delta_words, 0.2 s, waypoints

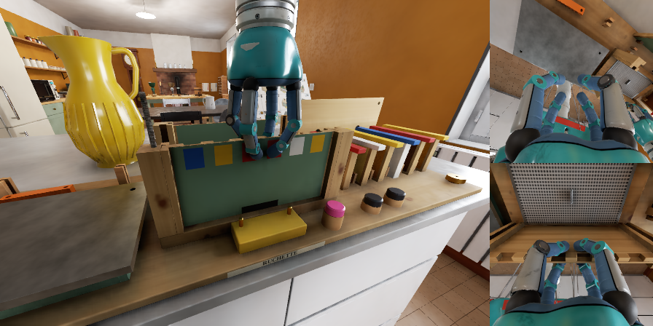R 22 77 224, 1 100 -1, 90 -1 -43, 15, tips 0 -14 122, 14 0 123, 0 15 123, -15 0 123. L -258 -50 175, -1 100 1, -7 -1 100, 30, tips 0 22 123, 22 0 123, 0 -22 123, -22 0 123. Base. Head -17 24. Camera 209, 0 41 91, 100 0 0

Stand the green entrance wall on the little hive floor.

R right 1 down 2 tipaway 0 open 17t500491501i509500501m500509500r492500501 L right 1 open 1t500501500i501500500m500499500r500500500 B500500501 E501500
